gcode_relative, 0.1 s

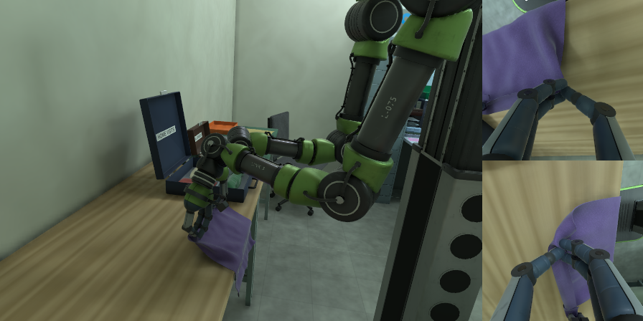R 513 -119 905, 4 -1 -100, -100 7 -4, 0, tips 0 -6 144, 12 3 146, -12 3 146. L 512 68 907, 9 -10 -99, 38 92 -6, 0, tips 0 6 143, 12 -2 146, -12 -1 145. Base. Camera 291 768 1356, 14 -94 -31, -99 -16 5

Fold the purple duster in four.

T1 G91 G1 X9.6 Y0.8 Z-1.1 A0.0 B0.2 C0.1 S0.0
T2 G91 G1 X9.6 Y-0.1 Z-0.5 A0.0 B0.6 C-0.2 S0.0
